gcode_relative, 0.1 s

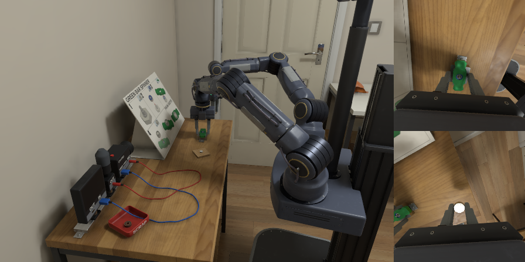R 524 -311 67, 0 0 -100, -14 -99 0, 25. L 524 -119 36, 0 0 -100, -96 -27 0, 42. Base. Camera 118 1050 631, 32 -84 -43, -94 -34 -1

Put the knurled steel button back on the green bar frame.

T1 G91 G1 X0.0 Y0.0 Z0.0 A0.0 B0.0 C0.0 S0.0
T2 G91 G1 X-0.2 Y0.0 Z2.9
